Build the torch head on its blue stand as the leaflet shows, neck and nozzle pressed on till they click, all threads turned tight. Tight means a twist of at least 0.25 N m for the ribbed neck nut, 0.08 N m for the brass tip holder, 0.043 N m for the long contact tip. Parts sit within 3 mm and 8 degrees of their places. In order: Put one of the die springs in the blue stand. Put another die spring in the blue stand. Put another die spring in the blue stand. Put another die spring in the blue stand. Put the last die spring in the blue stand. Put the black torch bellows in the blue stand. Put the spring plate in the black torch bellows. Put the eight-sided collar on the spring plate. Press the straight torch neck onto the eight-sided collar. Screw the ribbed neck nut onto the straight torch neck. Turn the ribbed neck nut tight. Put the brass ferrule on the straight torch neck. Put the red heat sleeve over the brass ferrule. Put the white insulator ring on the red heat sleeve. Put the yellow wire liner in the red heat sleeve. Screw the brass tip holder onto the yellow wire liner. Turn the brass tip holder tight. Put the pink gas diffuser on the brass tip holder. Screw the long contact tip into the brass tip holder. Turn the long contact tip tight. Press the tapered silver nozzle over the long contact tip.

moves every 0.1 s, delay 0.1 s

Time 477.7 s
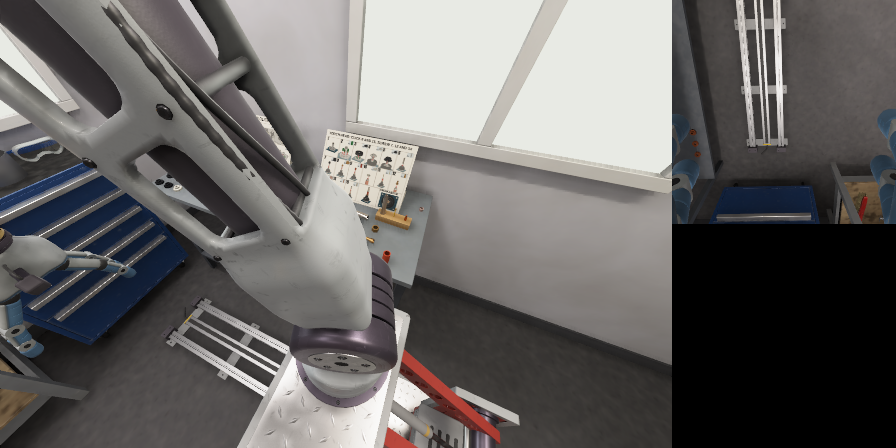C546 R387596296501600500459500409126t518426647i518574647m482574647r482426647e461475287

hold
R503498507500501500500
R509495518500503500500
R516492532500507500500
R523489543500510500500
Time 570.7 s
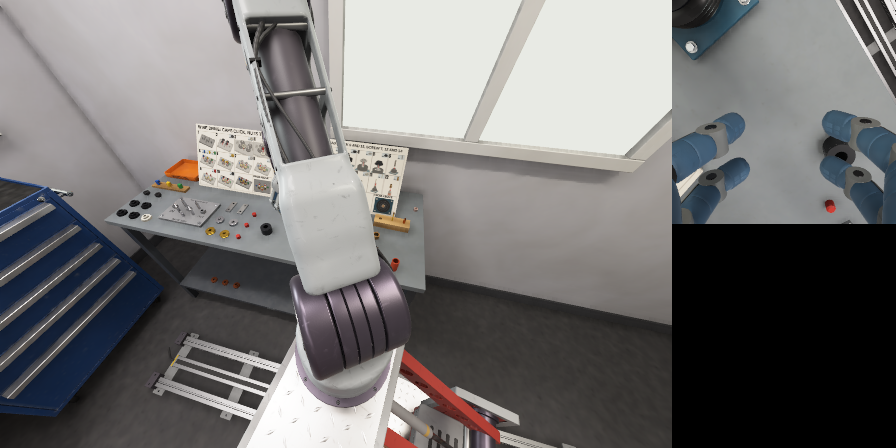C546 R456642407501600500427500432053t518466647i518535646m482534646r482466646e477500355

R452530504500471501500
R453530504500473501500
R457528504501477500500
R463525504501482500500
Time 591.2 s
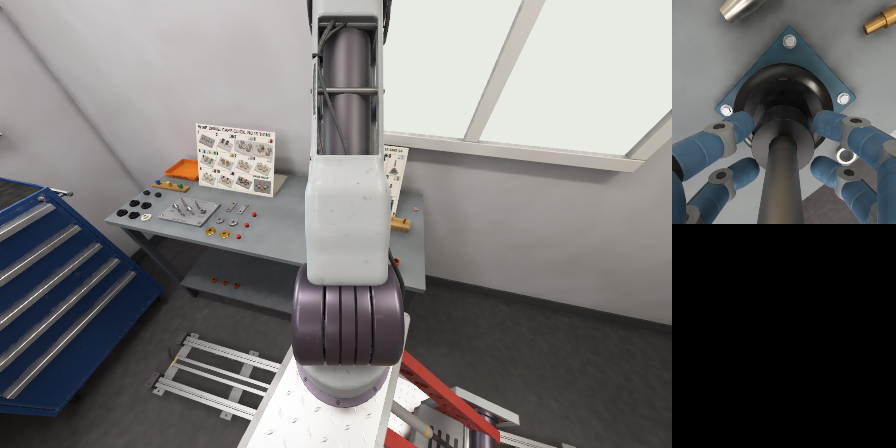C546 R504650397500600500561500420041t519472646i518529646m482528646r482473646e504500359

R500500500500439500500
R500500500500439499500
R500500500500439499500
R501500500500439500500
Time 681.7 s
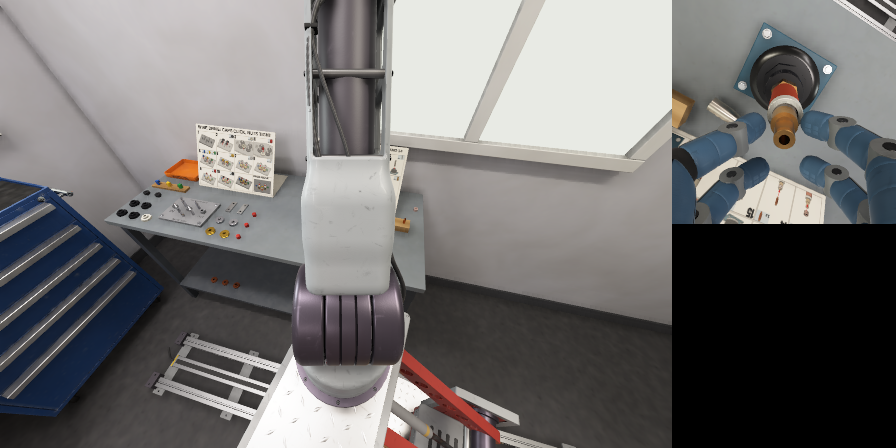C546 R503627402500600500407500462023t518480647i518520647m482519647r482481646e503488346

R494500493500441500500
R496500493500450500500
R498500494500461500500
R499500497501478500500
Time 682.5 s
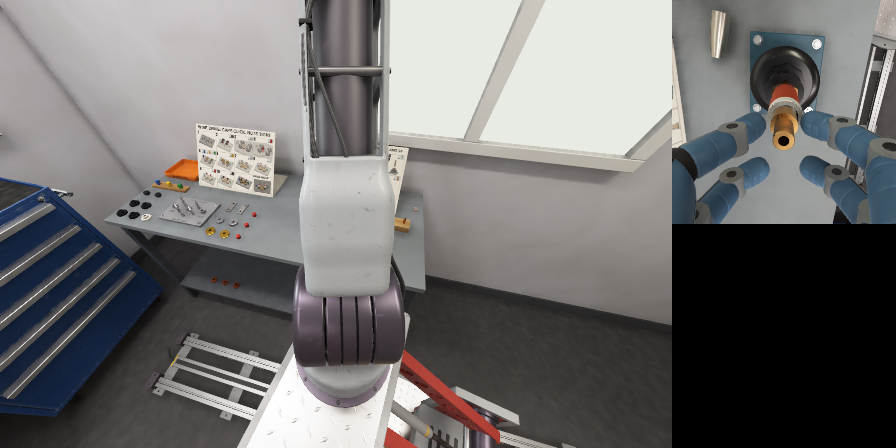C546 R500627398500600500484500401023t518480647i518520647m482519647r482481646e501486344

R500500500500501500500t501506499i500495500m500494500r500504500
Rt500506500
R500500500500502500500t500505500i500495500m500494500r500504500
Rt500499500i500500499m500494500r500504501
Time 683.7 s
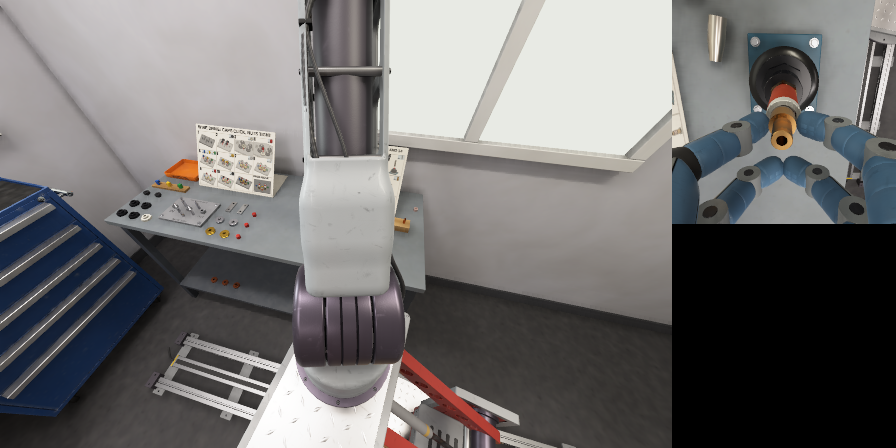C546 R500627398500600500478500402014t519484647i518515646m482505646r482493647e501486344

R501500501500510500500t500517492i500477489m500477486r500523486
R501499502500516500500t500517493m500477487r500523487
R502499504500526500500i500478490m500477487
R503500505500537500500
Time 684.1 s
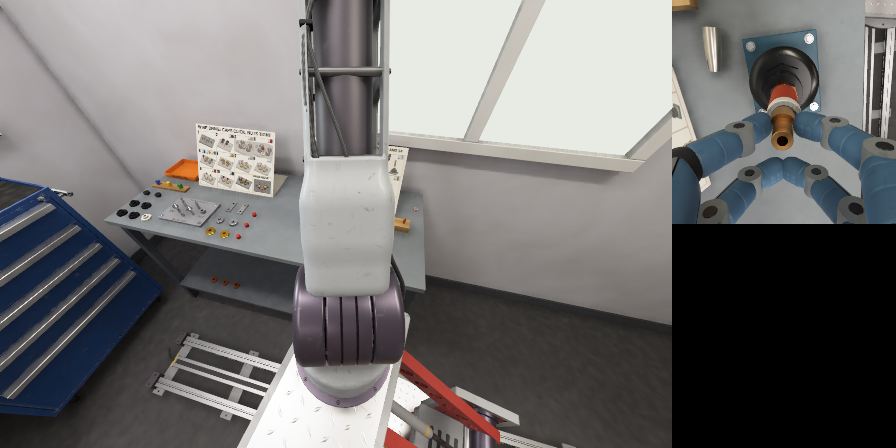C546 R500627399500600500461500408012t518485646i518514645m482504646r482494646e501486344

R505500506500548500500t500517492
R507500506500555500500
R508500505500558501500
R509500503500559501500
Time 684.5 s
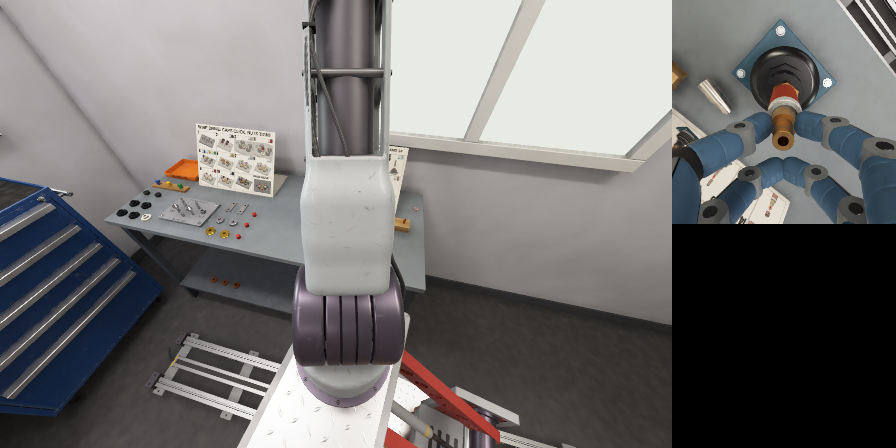C546 R502627402500600500411500455012t518486646i518514645m482504646r482494646e502487345

R510500501500560500500
R510500499500560500500
R509500497500559500500
R508500495500559501500
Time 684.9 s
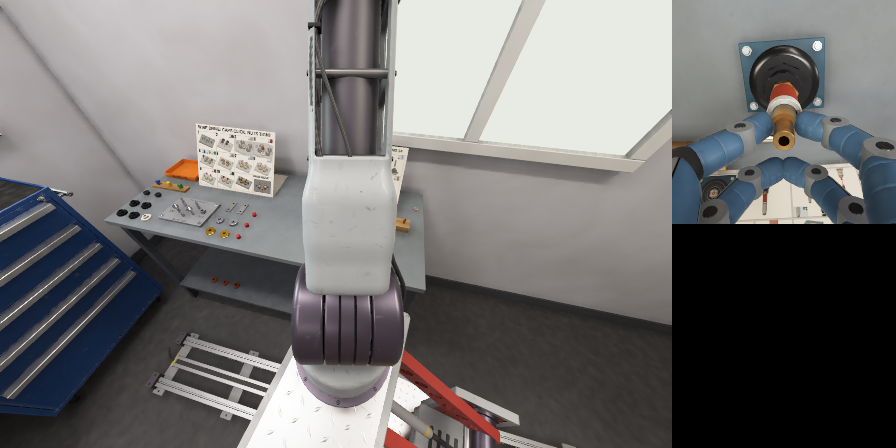C546 R506627402500600500408500539012t518486646i518515646m482504646r482494646e504488346

R507500493500559501500
R506500492500560500500
R504500491500559500500
R502500491500559500500
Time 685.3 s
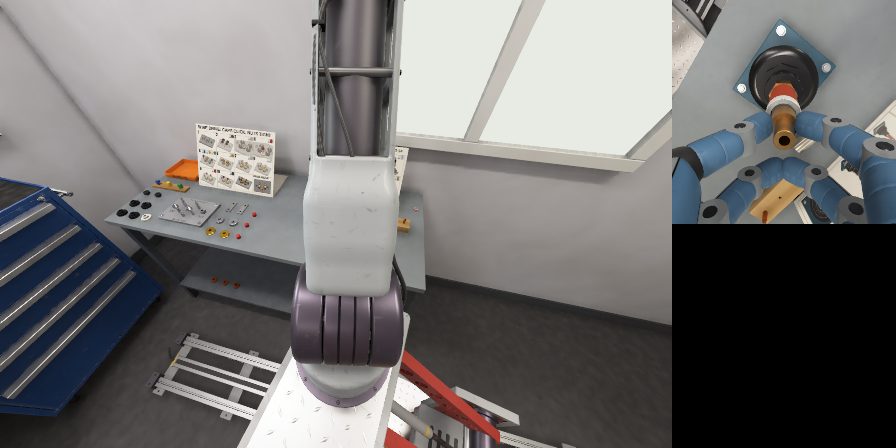C546 R509627399500600500469500595012t518486646i518515646m482504646r482494646e506487344

R500500491500559501500
R498500491500560501500
R496500491500560500500
R494500493500559500500
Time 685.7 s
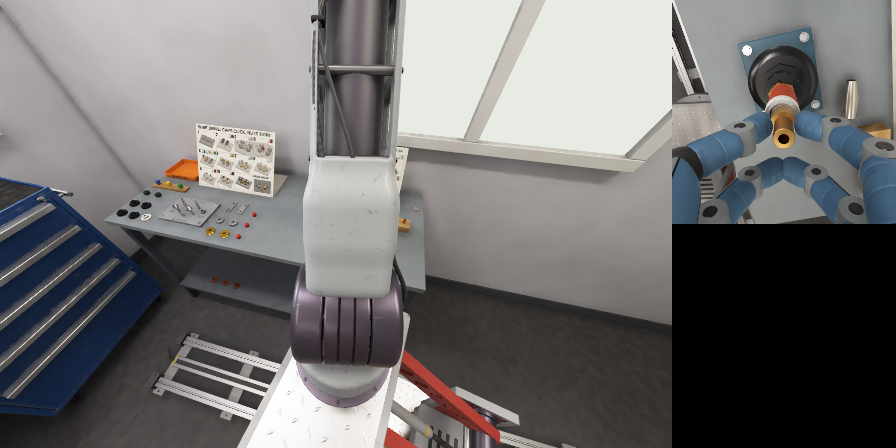C546 R508627394500600500561500579012t518486646i518515646m482504646r482494646e506485342

R492500495500559500500
R491500497500560501500
R491500499500560501500
R491500500500559500500
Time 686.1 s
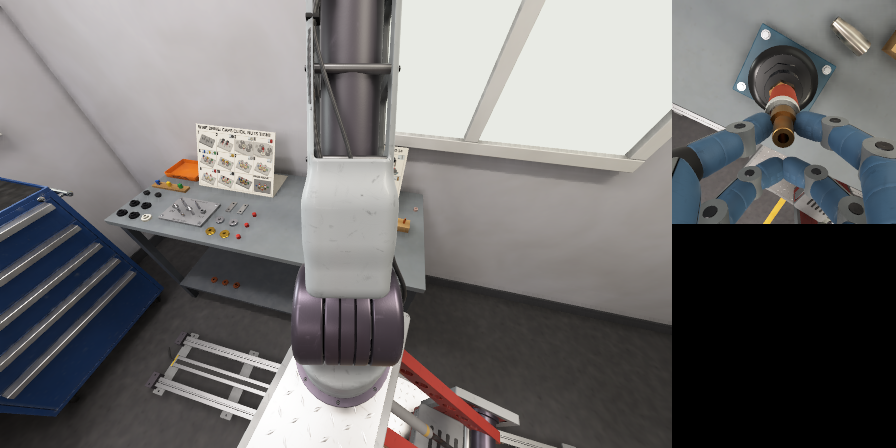C546 R505627393500600500599500516012t518486646i518514646m482504646r482494646e504484341

R490500503500559500500
R491500505500560500500
R493500506500560501500
R494500507500558501500
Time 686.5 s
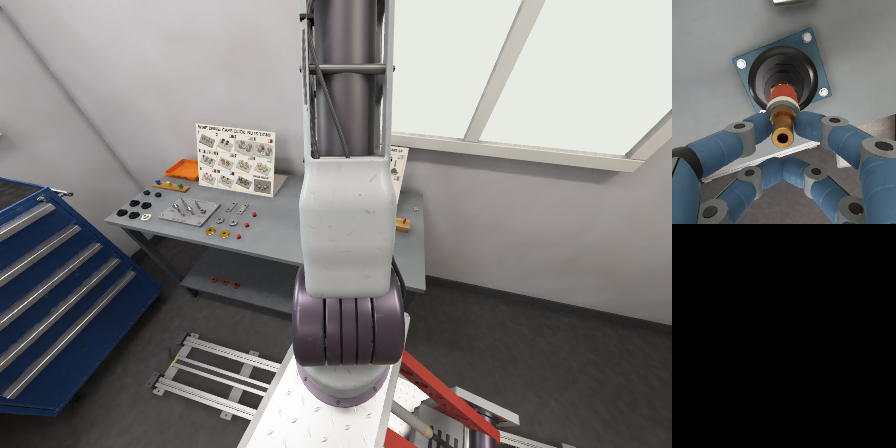C546 R501627394500600500577499436012t518486646i518514646m482504646r482494646e502485342

R496500507500550500500
R498500506500538500500
R500500504500522500500
hold
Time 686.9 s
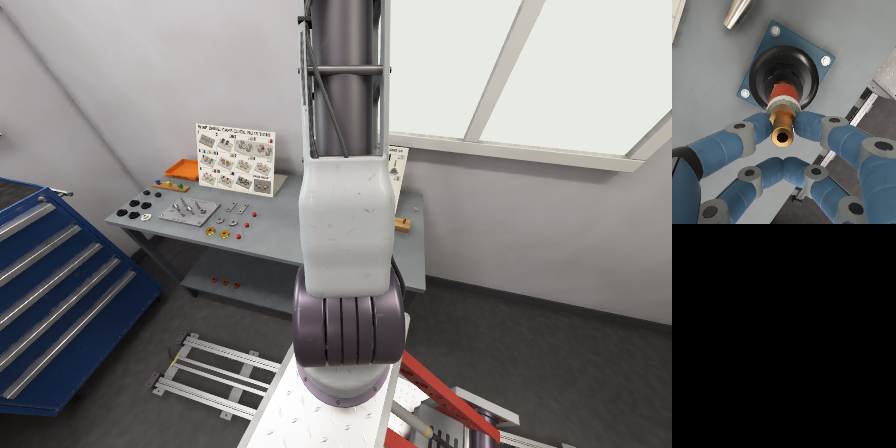C546 R500627396500600500523500403012t518486646i518514646m482504646r482494646e501485343

hold
hold
R500500500500500500500t501516493i499477489
hold
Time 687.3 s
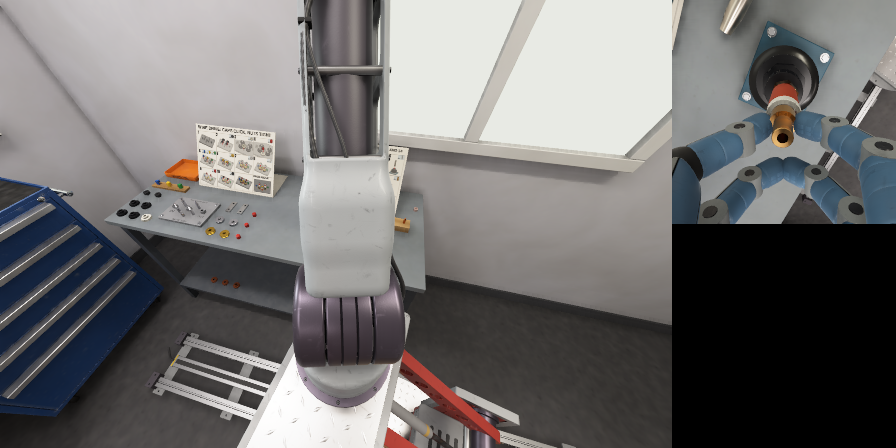C546 R500627396500600500520500402012t518486646i518514646m482504646r482494646e501486343

hold
hold
R501500500500499500500t500510496i499486494m500486493r500514493
R502500500500498500500t500502499i500497499m500497499r500503499
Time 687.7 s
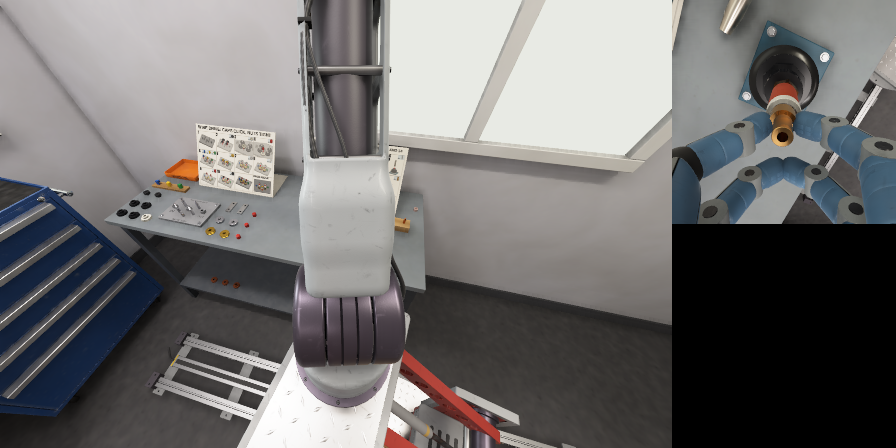C546 R499627396500600500519500402012t519486646i518514646m482504646r482494646e501486343

Rt500499500i500501500m500501500r500499500
R501501500500498500500m500501500r500499500
R501501499500496500500m500501500r500499500
R501500499500493500500t500499500i500500499
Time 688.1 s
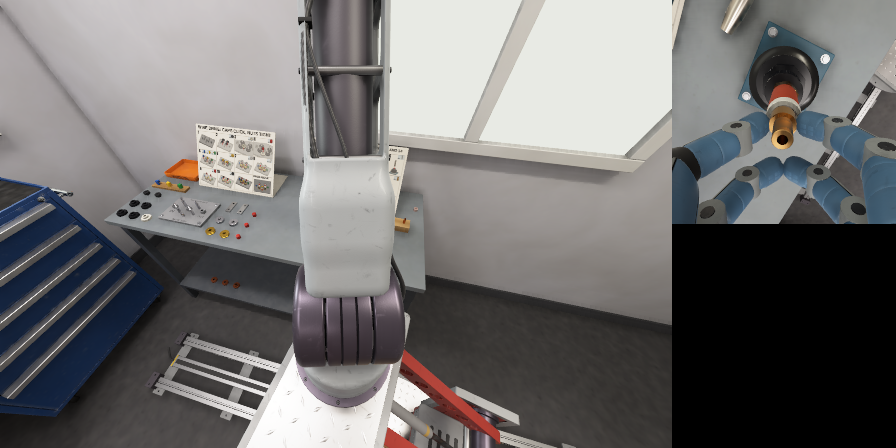C546 R500627396500600500522500402016t519484647i518516646m482506646r482492646e501486343

R501500497500480500500t500496500i500504500m500503500r500497500
R502500495500466500500t500494500i500507501m500508500r500492500
R504500494500456499500t500496500m500512500r500490500
R506500494500450499500t500499500i500502500
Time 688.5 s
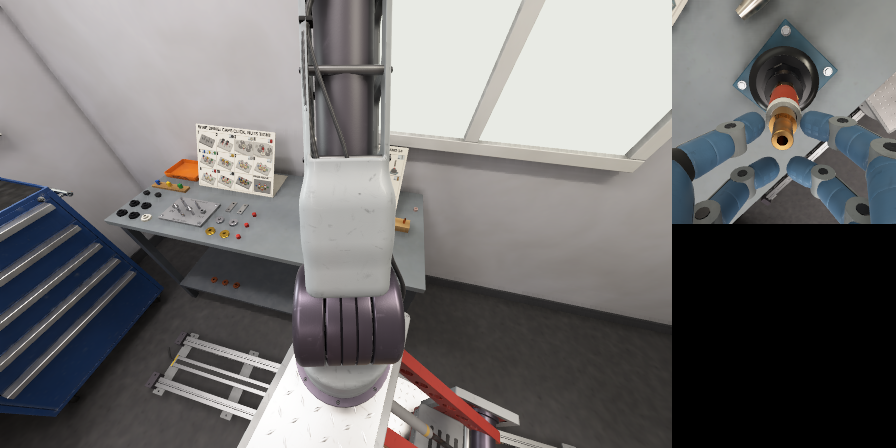C546 R501627395500600500555500416026t519479647i518521646m482511646r482487646e501485343

R506500494500448500500t500502500i500499500
R507500496500447500500t500503500i500498500m500503500
R508500498500447500500t500502500i500498500
R509500499500447500500
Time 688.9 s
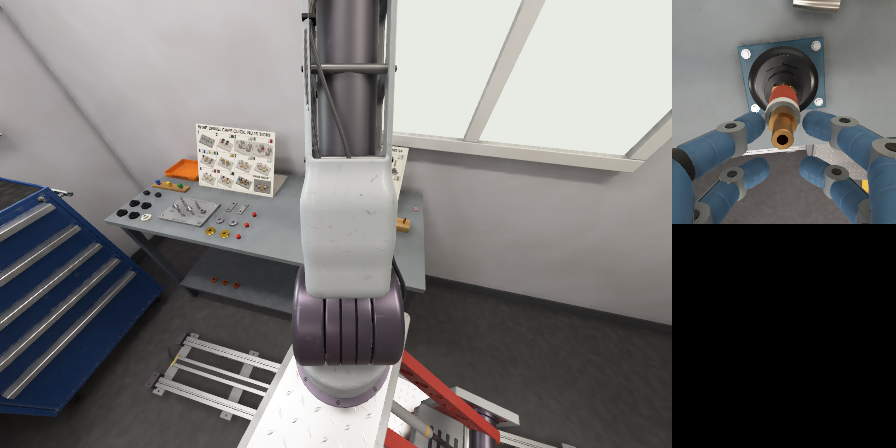C546 R504627393500600500599500486024t519481647i518520646m482519646r482481647e503485342

R509500500500448500500
R508500502500448499500
R507500504500447499500
R507500505500448500500
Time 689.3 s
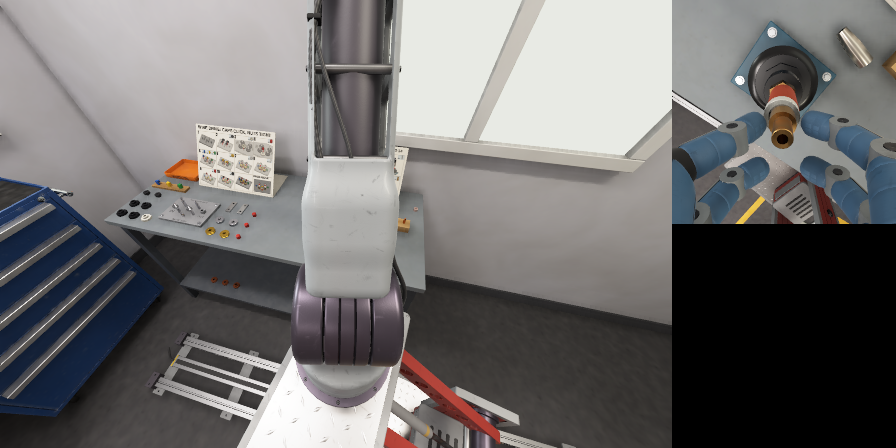C546 R507627393500600500587500550023t519481647i518520646m482519646r482481647e505485342

R505500506500455500500
R503500505500464500500
R501500503500479500500
R501500501500492500500
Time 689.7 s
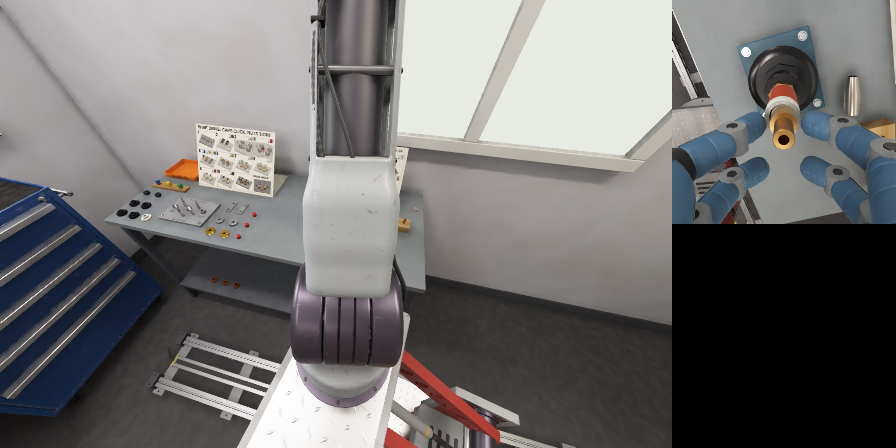C546 R509627395500600500544500590023t519481647i518520646m482519646r482481647e506485343

hold
hold
Rt500502500i500499500m500499500r500502500
R500500500500501500500t500505500i500496500m500495500r500505500
R499500500500502500500t500505500i500496500
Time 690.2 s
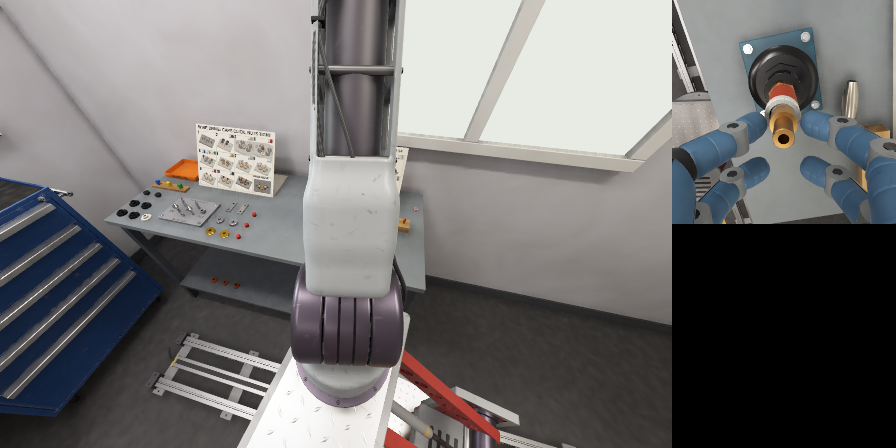C546 R509627395500600500541500591021t519482647i518519646m482519646r482482647e506485343

Rt500505500i500496500m500495500r500505500
R499500500500501500500t500500499i500495500m500495500r500505500
R500500500500502500500t500499500i500501500m500495500r500505500
Ri500501500m500495500r500505500
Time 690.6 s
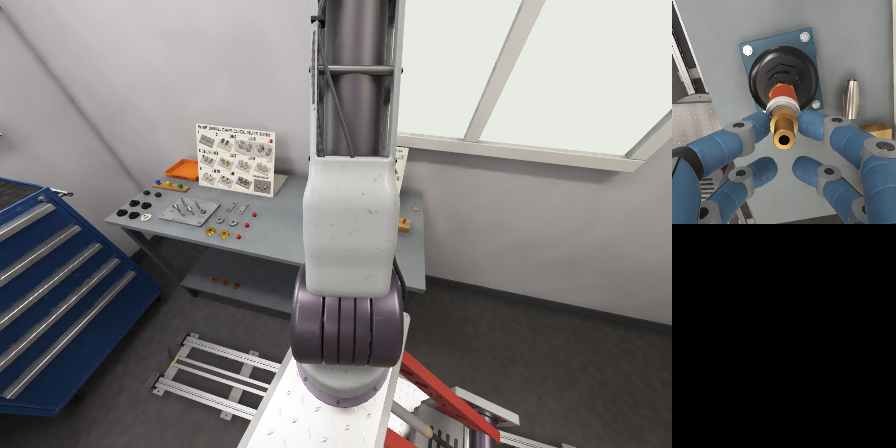C546 R509627395500600500543500590016t519484647i518516647m482513647r482488647e506485343

R500500500500501500500m500495500r500505500
R500500500500501500500m500495500r500505500
R500500500500502500500m500495500r500505500
R500500500500503500500t500512495i500484494m500486493r500514493
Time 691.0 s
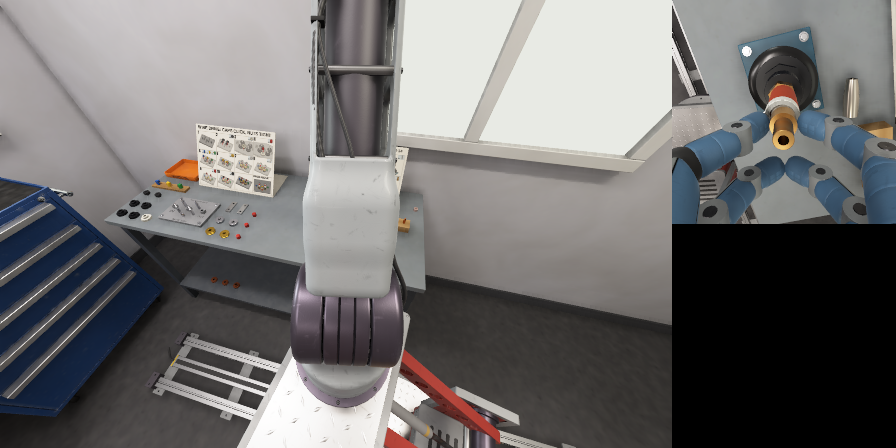C546 R509627395500600500545500589018t519483647i518517647m482507647r482493647e506485343

R499500499500505500500t500522489i500470484m500473482r500528482
R499500499500510500500t500529483i500461475m500463472r500537471
R499499498500516500500t500528485i500462477m500465474r500536473
R497499497500526500500r500535474
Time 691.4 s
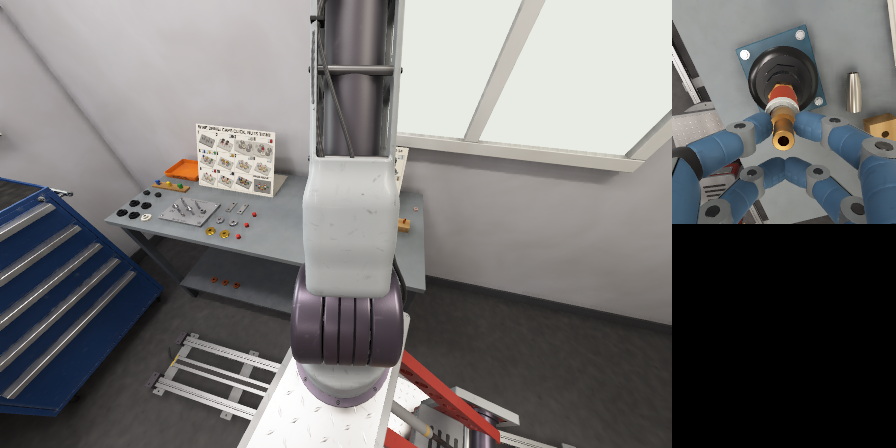C546 R508627395500600500555500584011t518486646i518514645m482505645r482496645e506485343

R496500496500534500500
R496500497500531500500
R497500498500525500500
R497500498500524500500
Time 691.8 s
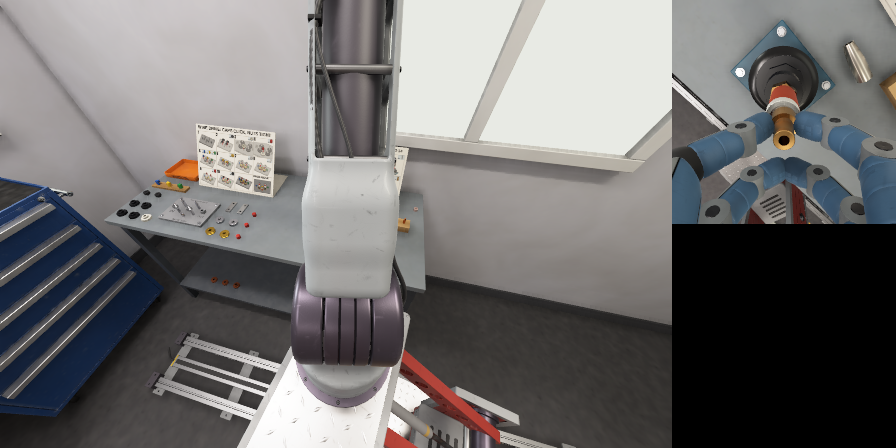C546 R507627394500600500584500554011t518487646i518514646m482505645r482496645e505485342

R496500498500525500500
R497500499500521500500
R498500499500516500500
hold
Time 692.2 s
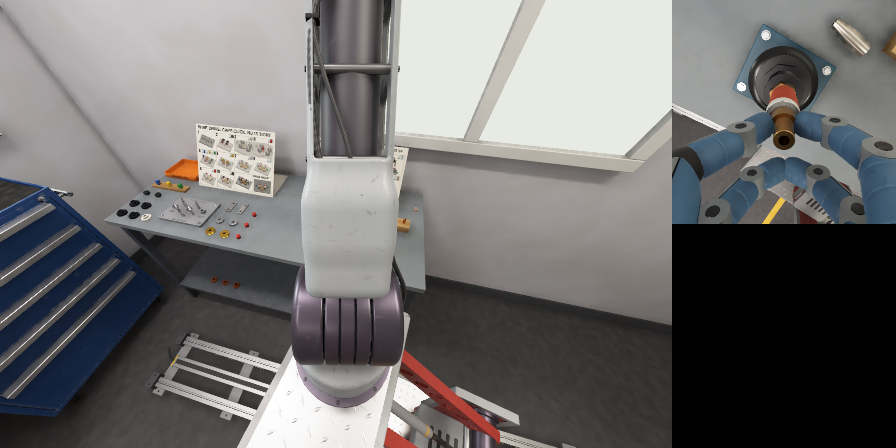C546 R505627393500600500597500522011t518487646i518514646m482505645r482496645e504485342

R500500500500503500500
R500500500
hold
R500500500500501500500
R499500500500506500500
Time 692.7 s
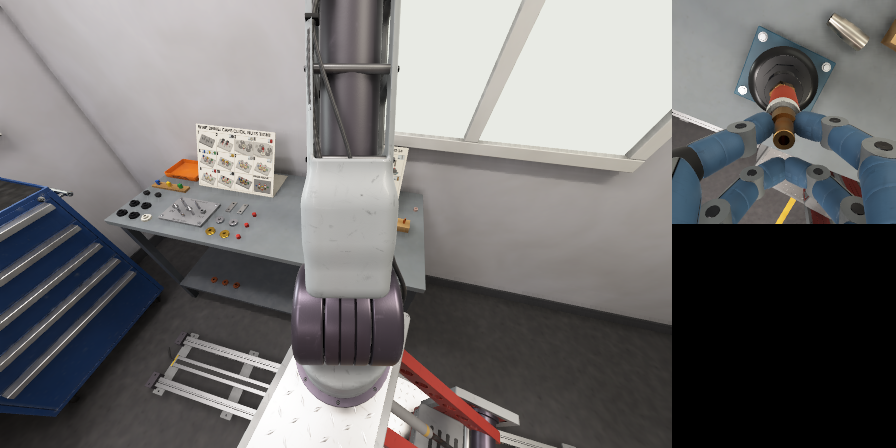C546 R505627393500600500598500520011t518487646i518514646m482505645r482496645e504485342

R498500500500511500500
R498500500500514500500
R498500500500515500500
R498500500500516500500
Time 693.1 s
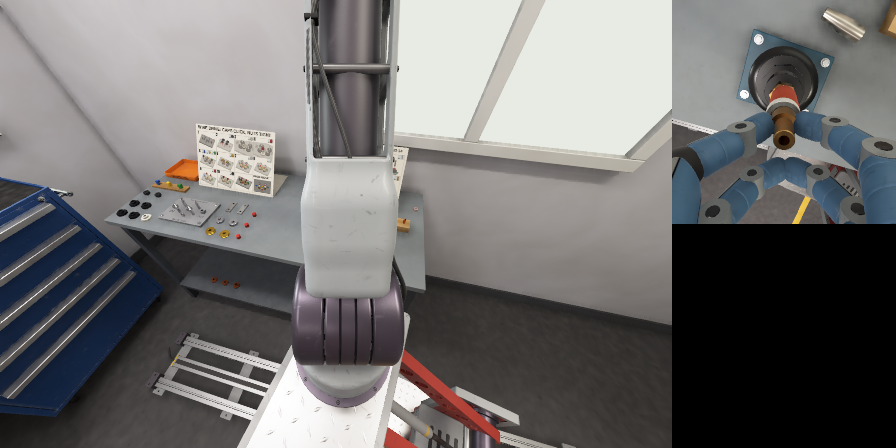C546 R505627393500600500600500506011t518487646i518514646m482505645r482496645e504485342

R498500500500515500500
R498500500500509500500
hold
hold
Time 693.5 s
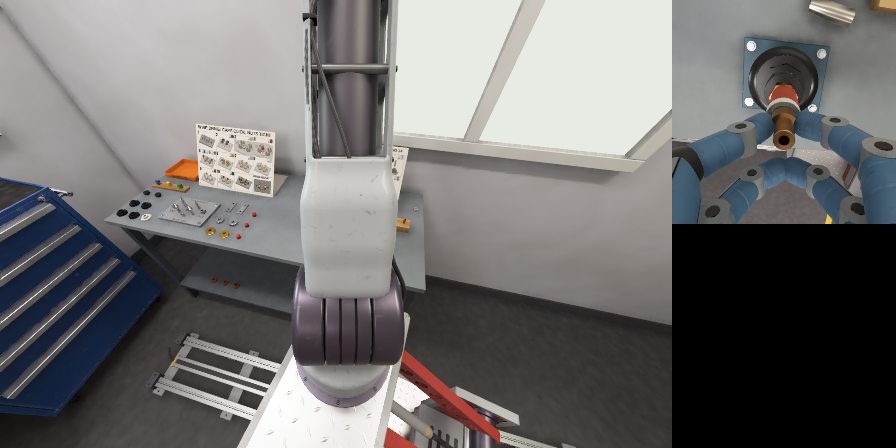C546 R504627393500600500599500487011t518487646i518514646m482505645r482496645e503485342

R499500500500507500500
R498500500500514500500
R498500500500517500500
R498500500500515500500
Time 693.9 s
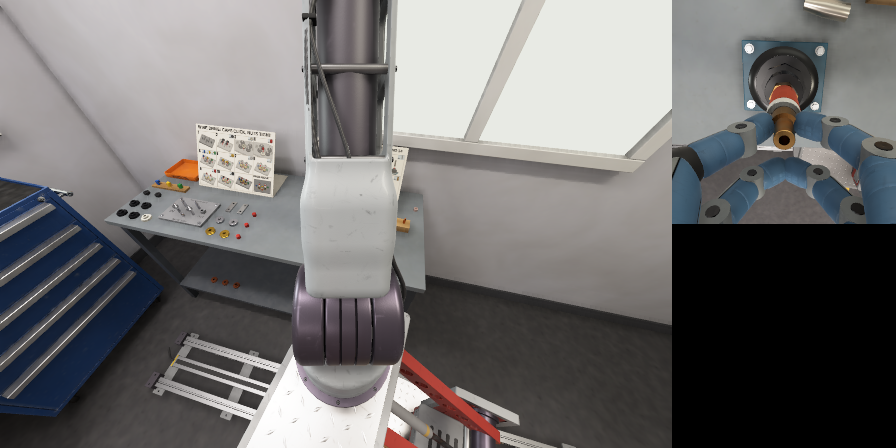C546 R503627393500600500597499475011t518487646i518514646m482505645r482496645e503485342

R498500500500510500500
hold
hold
hold
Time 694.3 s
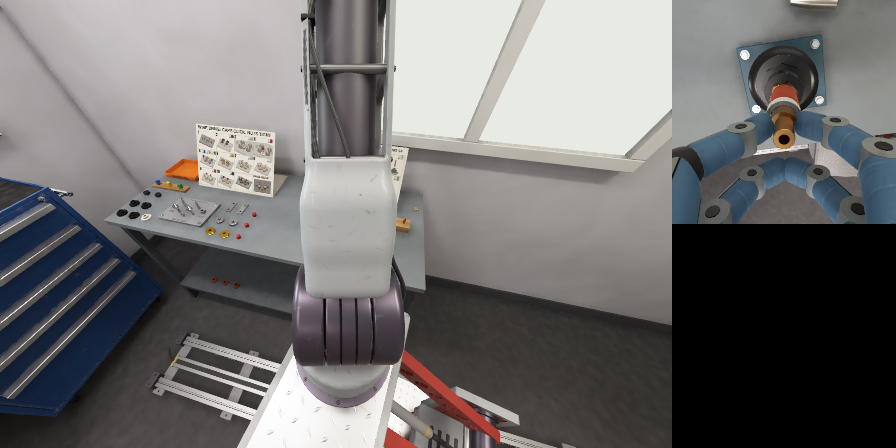C546 R503627393500600499593499464011t518487646i518514646m482505645r482496645e502485342

R500500501500505500500
R499500501500511500500i500462476
R498500502500514500500
R498500502501514500500
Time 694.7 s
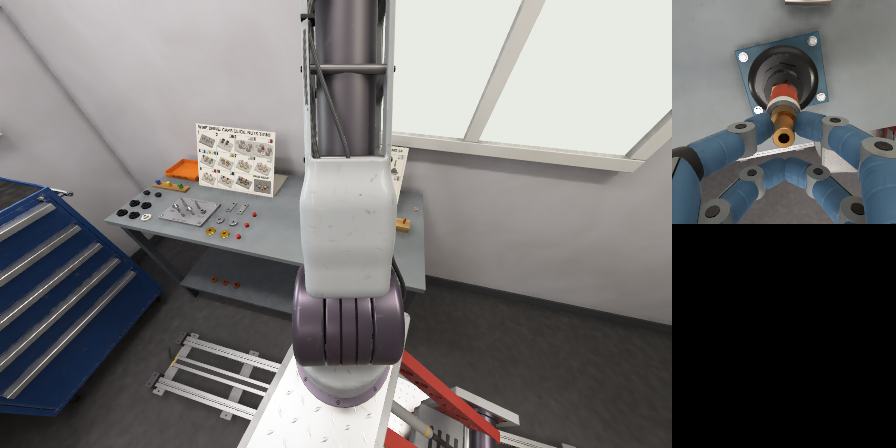C546 R502627393500600499589499455011t518487646i518514646m482505645r482496645e502485342

R499500503501513500500
R499500503500512500500
R500500502500508500500
hold
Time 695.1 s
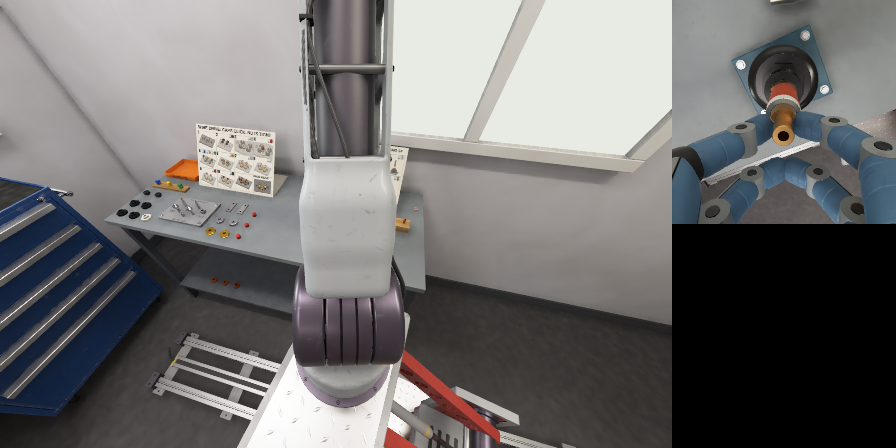C546 R501627393500600499579499439010t517487646i518513645m482505645r482496645e502485342

R501500502
Ri499464478
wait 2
Ri499464478
Ri499464478
Ri498464478
R500500500500500500500i498464478
Ri498464478
Ri498464478
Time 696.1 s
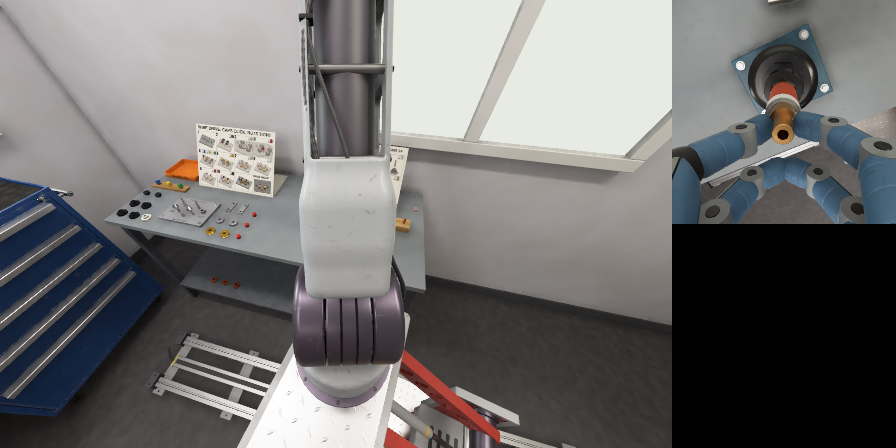C546 R501627393501600499579499439009t517487646i518513645m482505645r482496645e502485342

Ri498464478
Rt501523487i498467480m500468477r500532477
R501501502t501511495i499484493m500484491r500516491
R502501503t500499500i500500501m500501500r500499500
R502501503i500501500m500502500r500498500
R501501502501499501500m500502500
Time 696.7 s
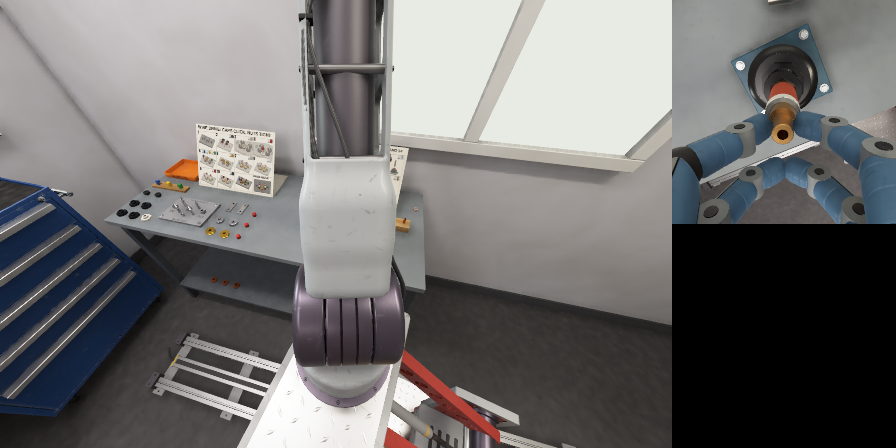C546 R501627393501600499579499439013t517485646i518514646m482507646r482494646e502485342

Rt500501499i500500499r500499499
R501501501500499500500t500500499i500500499m500502500r500498500
R500500501t500495500i500504500m500506500r500494500
R500498501500499500500t501490501i500510501m500513501r500487501
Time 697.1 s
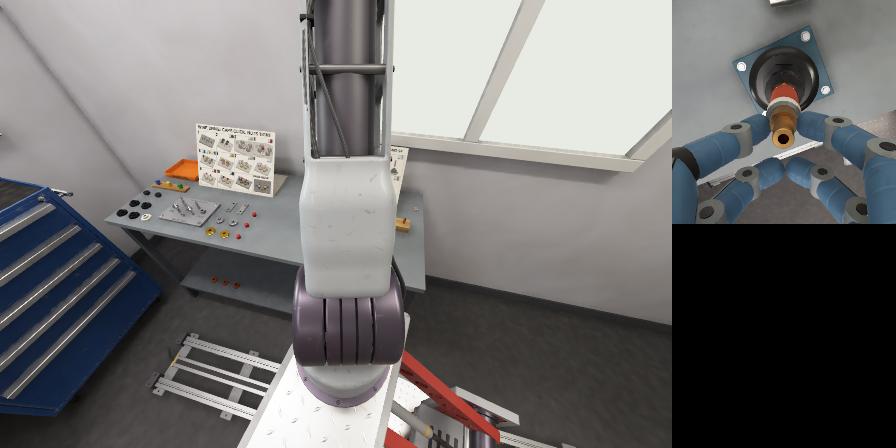C546 R501627394500600500580500440016t517484646i518516645m482509646r482492646e502485342

R501489501500500500500t501487501i500515501m500516501r500483501
R502479501500502500500i500511501m500514501r500485501
R512473506500497500500t500497500i500504500m500508500r500491500
R526474513500489500500t500501500i500499500
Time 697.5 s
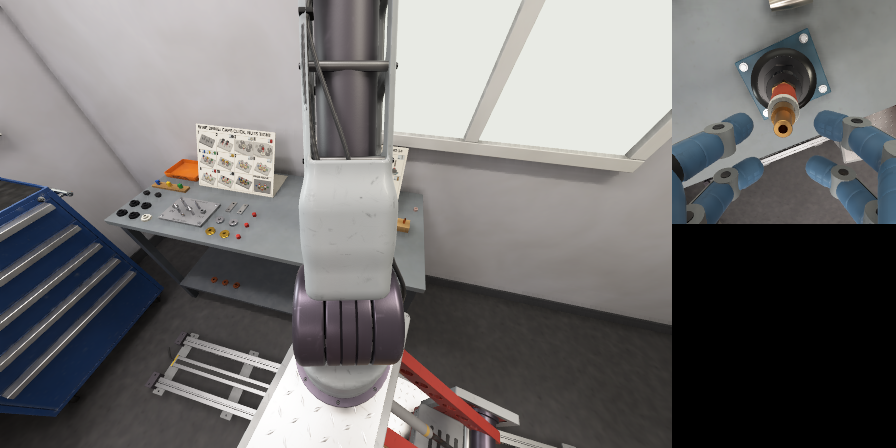C546 R502621394500600500580500440043t518471647i518530646m482525647r482475647e502483339

R538485519500481500500i500498500r500499500
R544499522500477500500
R547511524500474499500
R547517524500472499500
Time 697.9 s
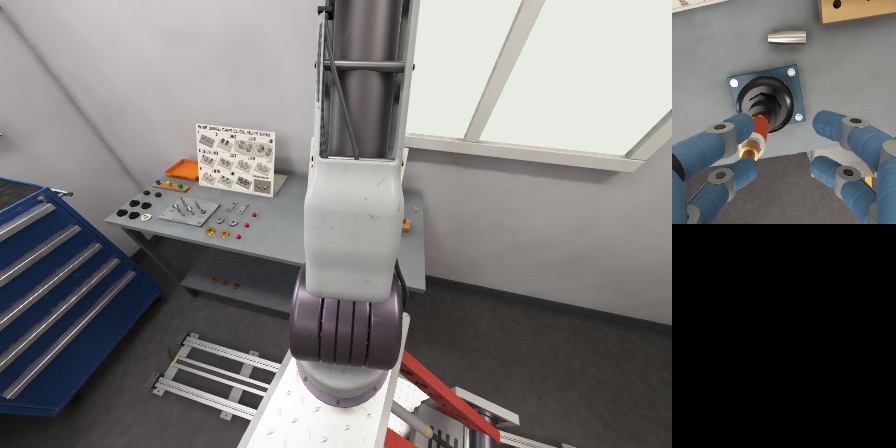C546 R518617402500600500593500464039t518472647i518528646m482527647r482473647e509483338

R546520524500470499500
R546520523500469500500
R545520523501468500500
R545520523501467499500
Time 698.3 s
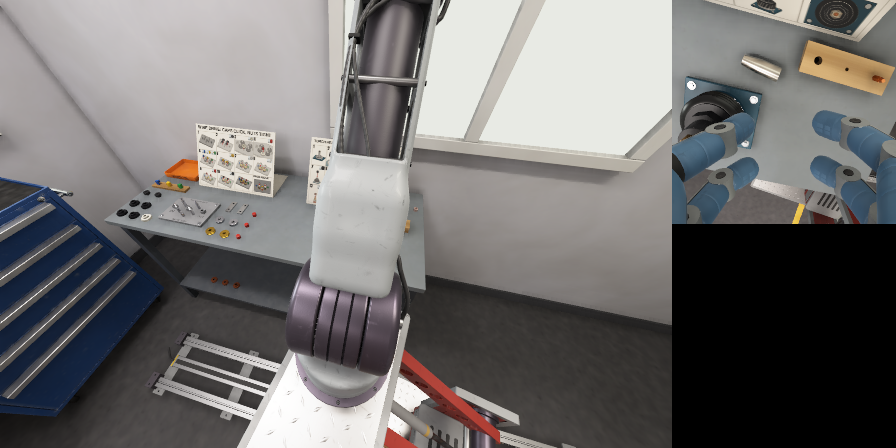C546 R538625412499600499600501507039t518472647i518528646m482527647r482473647e520492349

R545520523501466499500
R546520524501465499500
R546520524501465499500
R545520523500466499500
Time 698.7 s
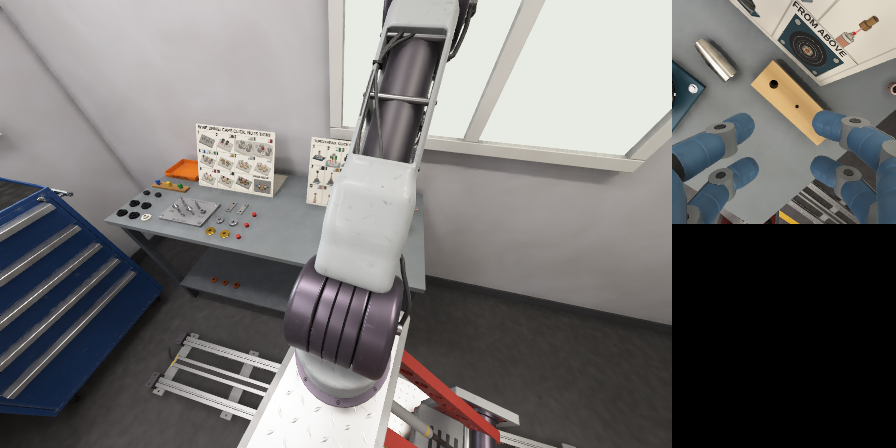C546 R557634422500600500584500554039t518472647i518528646m482527647r482473647e531503357

R545520523500467499500
R545520523501467500500
R545521523501468500500
R545523523501469499500
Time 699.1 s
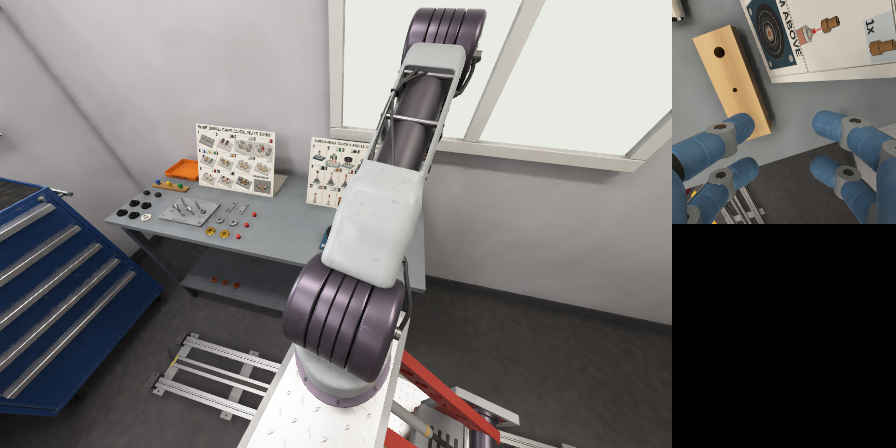C546 R576642431499600500550500587039t518472647i518528646m482527647r482473647e542518364

R542528522500470499500
R539532520500472499500
R531536516501476499500
R523536512501480499500
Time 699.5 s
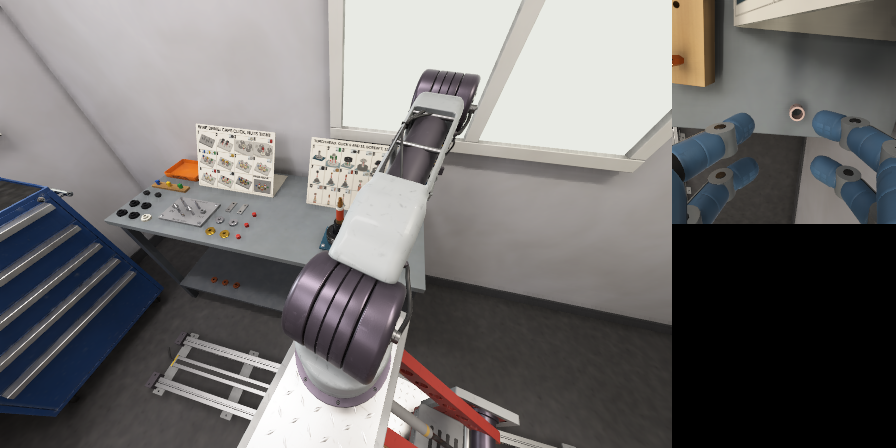C546 R593655440499600499510501600039t518472647i518528646m482527647r482473647e552539370

R514533508501485499500
R507529504500489500500
R503518501500494500500
hold
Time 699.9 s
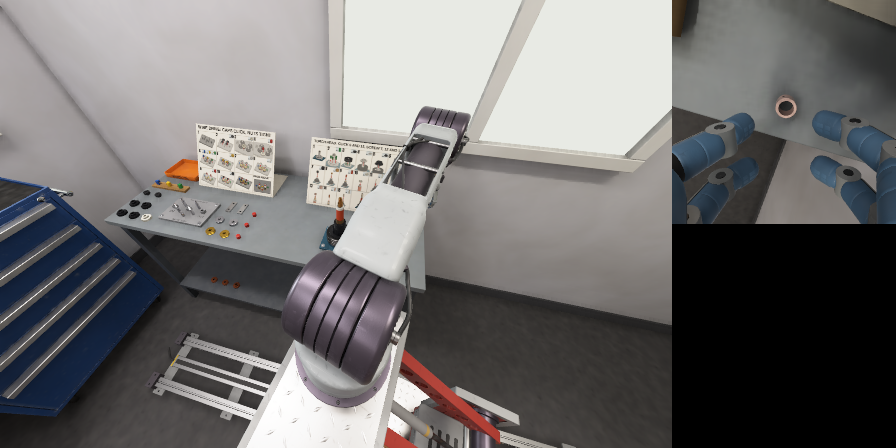C546 R598668443499600499489501599039t518472647i518528646m482527647r482473647e556556372

hold
hold
R500503501501499500500t500501500m500499500r500501500
R500507502t500504500i500496500m500496500r500504500
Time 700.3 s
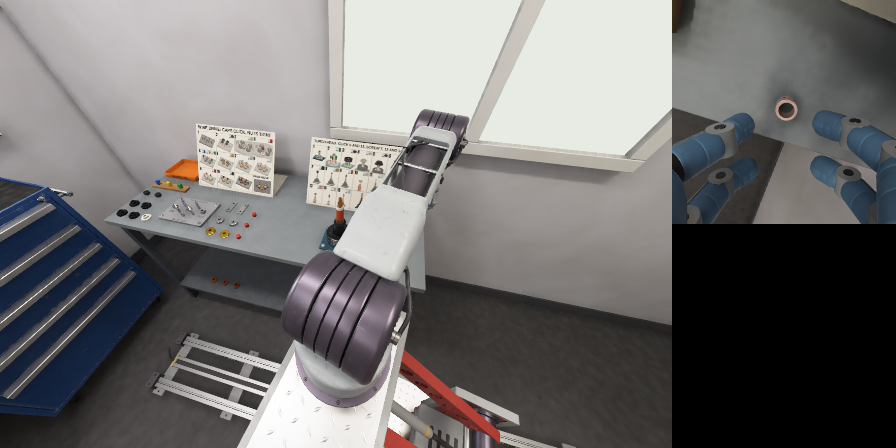C546 R598668443500600500489500599039t518472647i518528646m482527647r482473647e557558373

R500510501500499500500t500505500m500495500r500505500
R500512501t500505500i500496500m500495500r500505500
R500512501t500505500i500496500m500495500r500505500
R500511501t500505500i500496500m500495500r500505500
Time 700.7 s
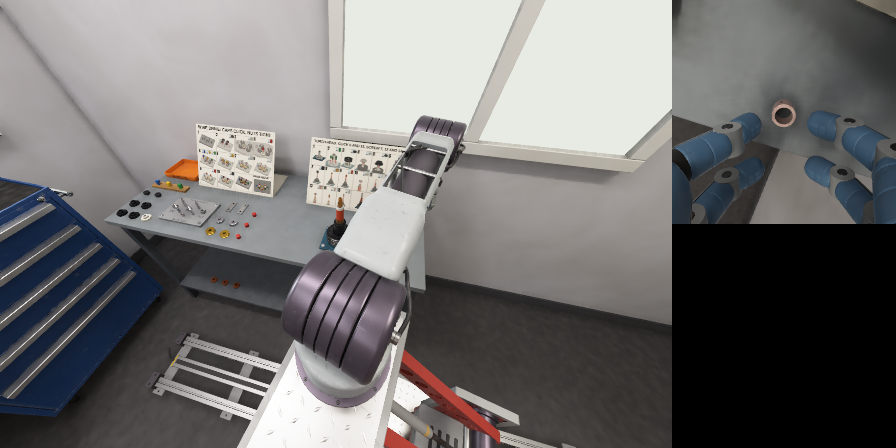C546 R599673443499600500487500599029t518478647i518524646m482522647r482478647e557561373

R500508500t500505500i500496500m500495500r500505500
R500506500t500505500i500496500m500495500r500505500
R500504500t500505500i500496500m500495500r500505500
R500502500500501500500t500505500i500496500m500495500r500505500
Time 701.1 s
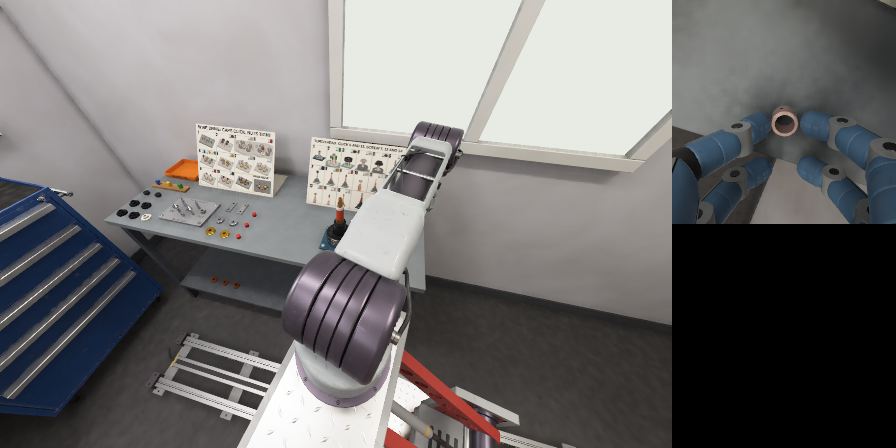C546 R598676443499600500487500599018t518485647i518519646m482516647r482484647e557564373

Rt500503500i500499500m500495500r500505500
R500501500t500499500i500501500m500495500r500505500
Rm500495500r500505500
Rm500495500r500505500
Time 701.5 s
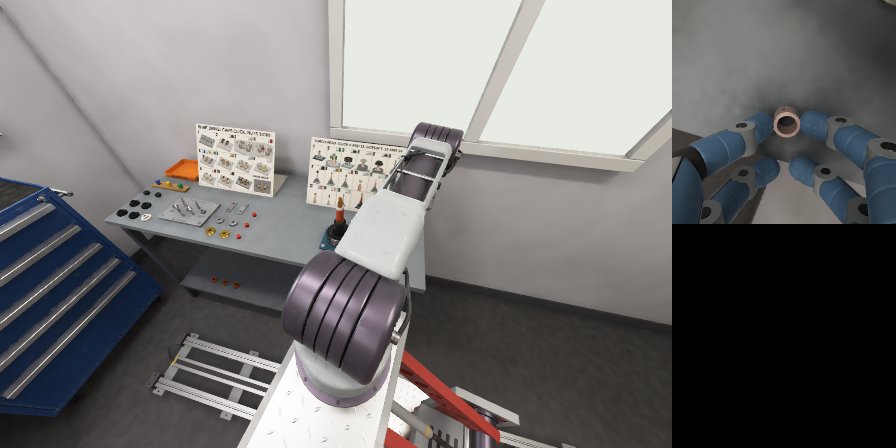C546 R598677443499600500488500599017t518486647i518519647m482510647r482490647e557565373

Rm500495500r500505500
Rt500504499i500495499m500496498r500504498
Rt500509497i500489496m500491495r500509495
Rt500501500i500499500m500499500r500502500
